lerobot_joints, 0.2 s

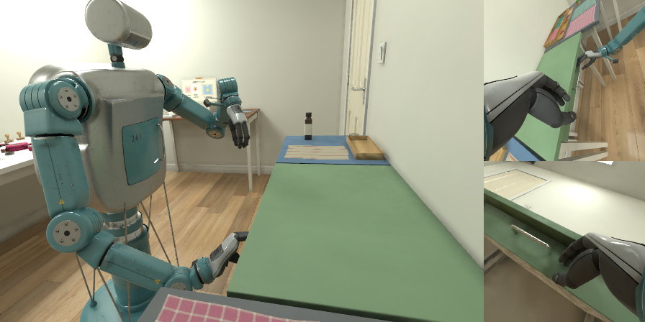R joints 19 17 -23 60 1 51 17, 566 -161 689, 84 44 -31, 27 15 95, 27, tips 15 26 124, 21 67 125, 4 68 126. L joints 49 37 -25 133 62 -96 10, 440 144 902, 0 0 -100, -64 76 0, 25, tips 15 -27 124, 21 -67 125, 4 -67 125. Torso joints 204. Base. Camera 685 -750 1132, -24 92 -30, 97 24 -6
{"right_j1.pos": 18.8, "right_j2.pos": 16.6, "right_j3.pos": -23.5, "right_j4.pos": 59.6, "right_j5.pos": 0.9, "right_j6.pos": 51.1, "right_j7.pos": 17.3, "right_grip.pos": 28, "right_thumb_x.pos": 14.9, "right_thumb_y.pos": 26.1, "right_thumb_z.pos": 124.2, "right_index_x.pos": 21.2, "right_index_y.pos": 67.1, "right_index_z.pos": 125.4, "right_middle_x.pos": 4.0, "right_middle_y.pos": 68.3, "right_middle_z.pos": 126.0, "left_j1.pos": 49.1, "left_j2.pos": 37.1, "left_j3.pos": -25.5, "left_j4.pos": 133.0, "left_j5.pos": 61.7, "left_j6.pos": -96.1, "left_j7.pos": 10.4, "left_grip.pos": 26, "left_thumb_x.pos": 15.3, "left_thumb_y.pos": -26.8, "left_thumb_z.pos": 123.8, "left_index_x.pos": 21.0, "left_index_y.pos": -67.0, "left_index_z.pos": 125.4, "left_middle_x.pos": 4.0, "left_middle_y.pos": -67.0, "left_middle_z.pos": 124.9, "t1.pos": 203.7, "forward.pos": 0.0, "left.pos": 0.0, "turn_left.pos": 0.0}

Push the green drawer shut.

{"right_j1.pos": 18.0, "right_j2.pos": 17.0, "right_j3.pos": -23.3, "right_j4.pos": 61.0, "right_j5.pos": 1.0, "right_j6.pos": 50.6, "right_j7.pos": 17.3, "right_grip.pos": 32, "right_thumb_x.pos": 15.2, "right_thumb_y.pos": 26.8, "right_thumb_z.pos": 124.2, "right_index_x.pos": 21.1, "right_index_y.pos": 67.2, "right_index_z.pos": 125.4, "right_middle_x.pos": 3.5, "right_middle_y.pos": 76.1, "right_middle_z.pos": 128.5, "left_j1.pos": 49.1, "left_j2.pos": 37.1, "left_j3.pos": -25.5, "left_j4.pos": 132.9, "left_j5.pos": 61.7, "left_j6.pos": -96.1, "left_j7.pos": 10.3, "left_grip.pos": 26, "left_thumb_x.pos": 15.4, "left_thumb_y.pos": -26.6, "left_thumb_z.pos": 123.9, "left_index_x.pos": 21.0, "left_index_y.pos": -67.1, "left_index_z.pos": 125.4, "left_middle_x.pos": 4.1, "left_middle_y.pos": -67.0, "left_middle_z.pos": 124.9, "t1.pos": 203.8, "forward.pos": 0.0, "left.pos": -0.1, "turn_left.pos": 0.0}
